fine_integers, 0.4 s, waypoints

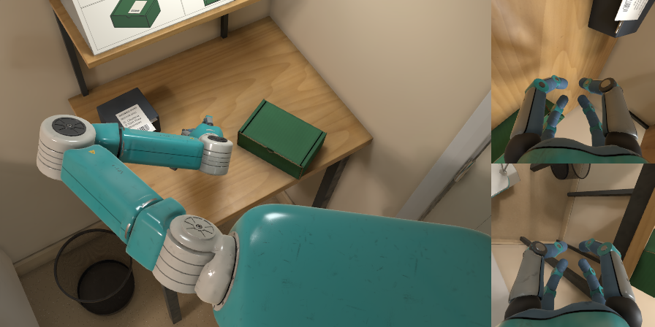R 306 -56 782, 35 65 -67, 85 9 52, 28, tips 0 -21 123, 21 0 123, 0 21 123, -21 0 123. L 448 324 959, 68 23 -70, -6 97 25, 28, tips 0 21 123, 20 0 122, 0 -20 123, -20 0 123. Base. Camera -240 206 2031, 50 0 -87, 11 -99 6
30578,-5617,78227,-16493,-22229,-12081,2834,0,-2099,12293,2084,0,12330,0,2075,12311,-2090,0,12317,44823,32390,95912,448,23721,3350,2776,0,2099,12318,1997,0,12236,0,-2018,12313,-1952,0,12299,0,0,0

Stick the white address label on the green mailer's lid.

30572,-5620,78227,-16495,-22230,-12086,2830,0,-2129,12296,2117,0,12341,0,2051,12337,-2102,0,12347,42813,40906,96101,2822,20022,5416,2868,0,2135,12290,2099,0,12268,0,-2118,12296,-2013,0,12319,10,1,-1
